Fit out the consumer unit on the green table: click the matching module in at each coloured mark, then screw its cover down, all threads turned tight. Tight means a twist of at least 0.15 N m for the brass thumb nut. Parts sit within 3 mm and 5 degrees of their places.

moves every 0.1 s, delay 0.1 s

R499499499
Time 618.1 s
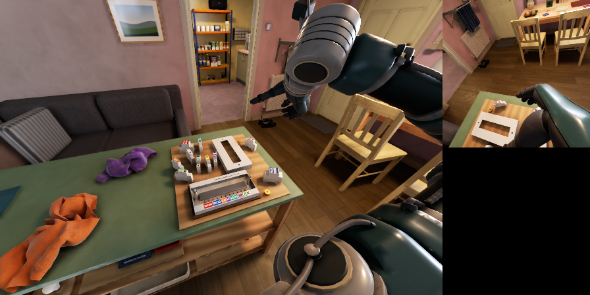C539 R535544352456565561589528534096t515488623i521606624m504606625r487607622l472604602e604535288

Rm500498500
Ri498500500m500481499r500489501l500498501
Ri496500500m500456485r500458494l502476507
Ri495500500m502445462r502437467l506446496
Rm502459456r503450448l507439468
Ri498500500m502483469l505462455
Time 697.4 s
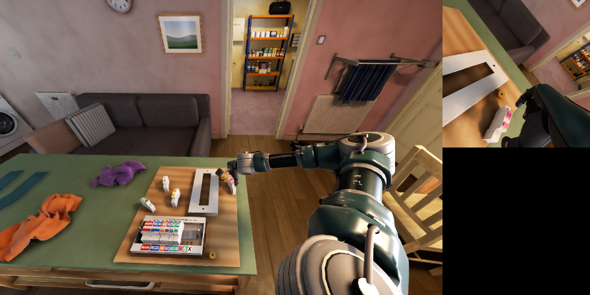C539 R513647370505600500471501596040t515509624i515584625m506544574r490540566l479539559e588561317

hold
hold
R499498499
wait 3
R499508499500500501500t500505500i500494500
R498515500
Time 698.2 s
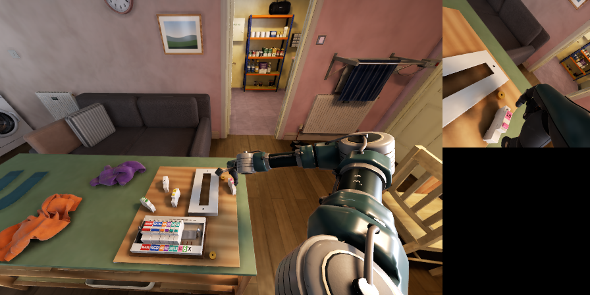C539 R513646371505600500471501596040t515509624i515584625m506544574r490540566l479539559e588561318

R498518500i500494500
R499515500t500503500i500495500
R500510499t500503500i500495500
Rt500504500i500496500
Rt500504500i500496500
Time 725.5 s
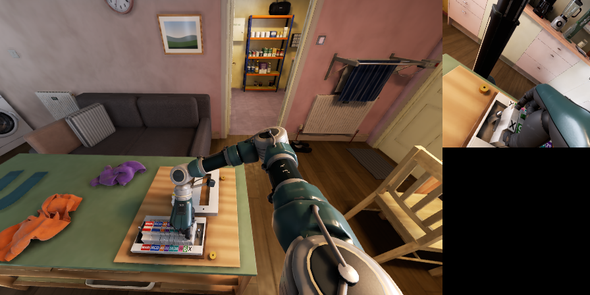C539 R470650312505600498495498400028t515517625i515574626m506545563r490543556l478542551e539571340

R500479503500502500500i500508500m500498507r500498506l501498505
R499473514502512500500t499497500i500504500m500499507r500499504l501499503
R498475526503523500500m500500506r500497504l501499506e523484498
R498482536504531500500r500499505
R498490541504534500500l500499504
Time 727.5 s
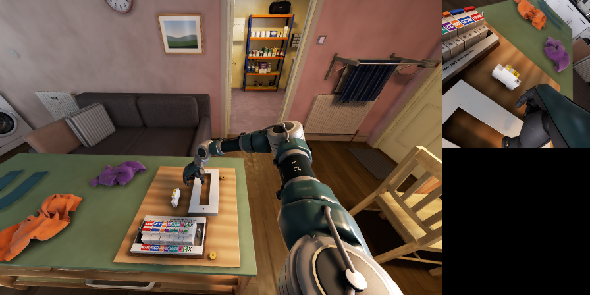C539 R466654367517599498401517501039t514510625i515583626m506544574r490540566l478539559e548566338

hold
Rt500497500i504494500m499496499
Ri504491500m499500504
Ri504492500m499502505
Ri503496500m500502506
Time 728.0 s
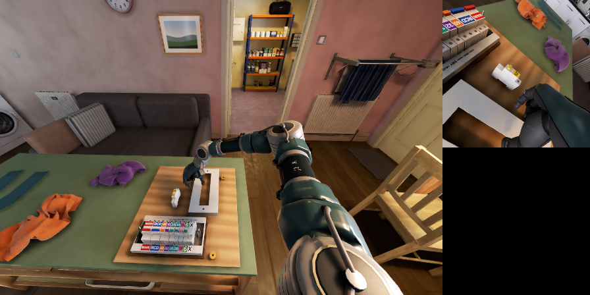C539 R466654367517599498401517501037t514508625i518578626m506541575r490540566l478539559e548566338

Rm500502506
Rm500502505
Rm500503506
Rm500503506
Rm500503505
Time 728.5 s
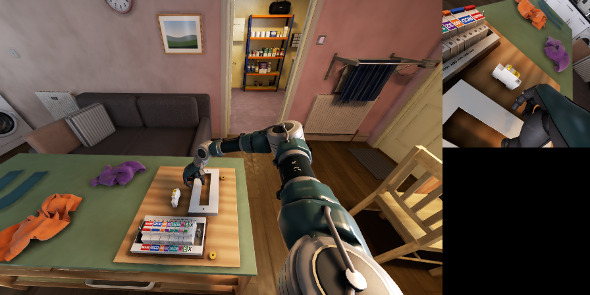C539 R466654367517599498401517501038t514507625i521574626m505546584r490540566l478539559e548566338

Rm500504505
Rm500504505
Rm500504505
Rm500496500
Rm500497501
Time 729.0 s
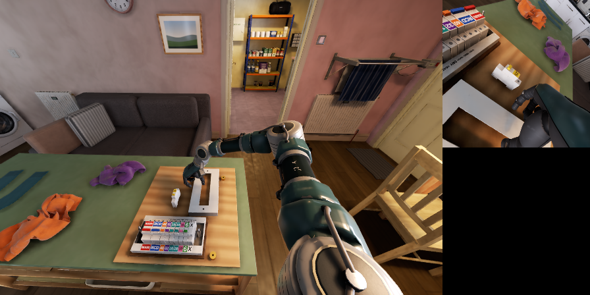C539 R466654367517599498401517501041t514507625i521574626m505551593r490540566l478539559e548566338

Rm500505505
Rm500505505
Rm500505505
Rm500505505
Rm500505505
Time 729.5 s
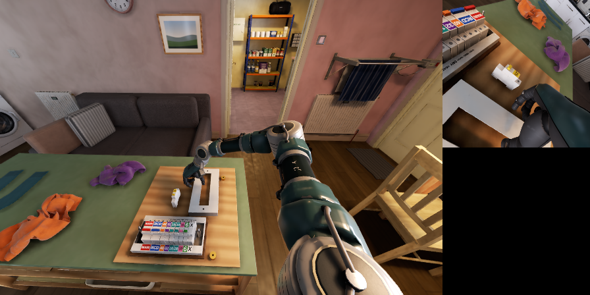C539 R466654367517599498401517501042t514507625i521574626m505554598r490540566l478539559e548566338

Rm500504504
Rm500502503
Rm500501503
Rm500501503
Rm500501503
Rm500501503
Rm500495501
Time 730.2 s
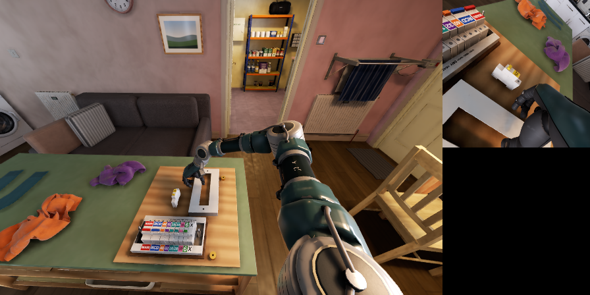C539 R466654367517599498401517501045t514507625i521574626m505560607r490540566l478539559e548566338

Rm500501503
Rm499503503
Rm499505504
Rm500503503
Rm500502503
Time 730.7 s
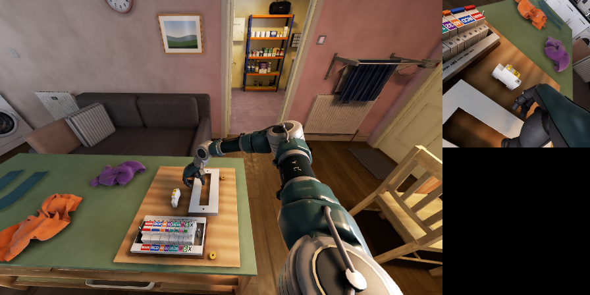C539 R466654367517599498401517501046t514507625i521574626m504563613r490540566l478539559e548566338

Rm500502503
hold
Rm500502503
hold
Rm500502502
Rm500502502
Rm500502502
R500501499m500504504
R499506499m500504504
R499512498m500504504
R499516498m500504503
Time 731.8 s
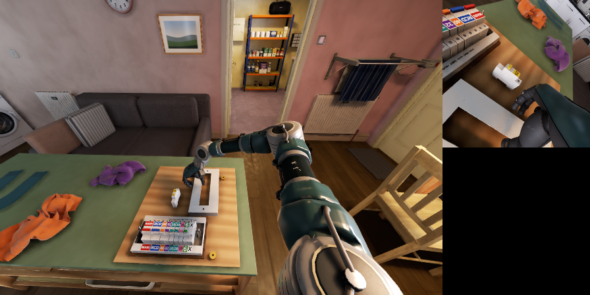C539 R466655367517599498401517501050t514507625i521574626m504570622r490540566l478539559e548566339

R500517498500500500500
R499515499
R498511499
R496507498
R496504498
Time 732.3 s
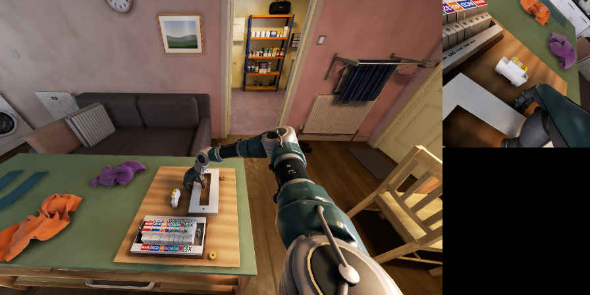C539 R465663367517599498401517501052t514507625i521574626m504574625r490540566l478539559e545571338

R497501498
R499500499
Rt500500499
hold
Ri500493500m500492500
Ri501491501m499489500
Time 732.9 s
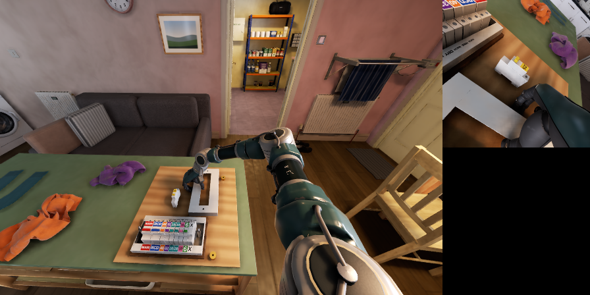C539 R464664367517599498401517501052t514507624i521574626m504574625r490540566l478539559e544572339

Ri500484496m500485496
Ri500483495m500485494
Ri499483494m501484492
Rt500503501i499484493m501485491
Rt500507501i499484492m501485491
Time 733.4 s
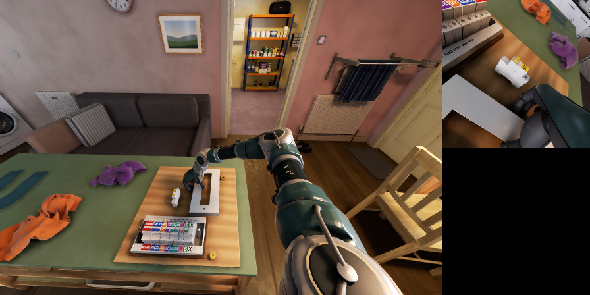C539 R464665367517599498401517501040t515502624i522558623m504557622r490540566l478539559e544572338

Rt500513501i498484492m501486491
Rt500520501i498485492m501487491
Rt501526501
Rt501531500
hold
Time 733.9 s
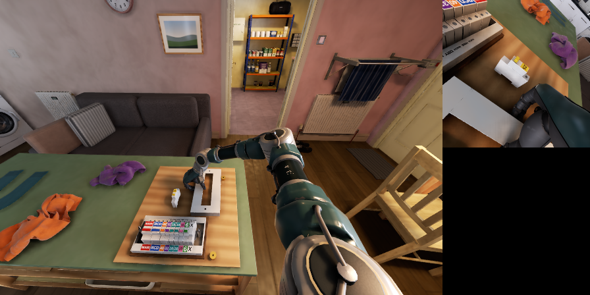C539 R464664367517599498401517501040t515497624i520551620m507552618r490540566l478539559e544572338

hold
hold
hold
R498498498
Rt498514500
Rt498520499
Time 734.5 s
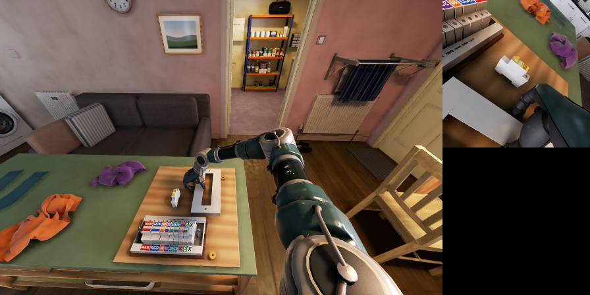C539 R464664367517599498401517501040t514497624i521551620m508552618r490540566l478539559e544572338

Rt499526499
Rt499531498
Rt500536497
R499498498t500541496e496497501
R499496498
R499491498
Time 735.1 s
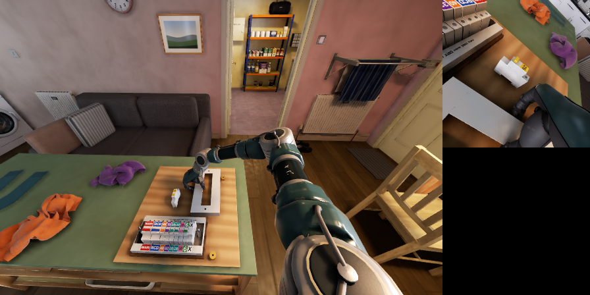C539 R464664367516599498401516501039t514499624i521553621m508554618r490540566l478539559e544571339

R500482499
R500470499
R500461499
R499453498
R500455498t497481501e509479499
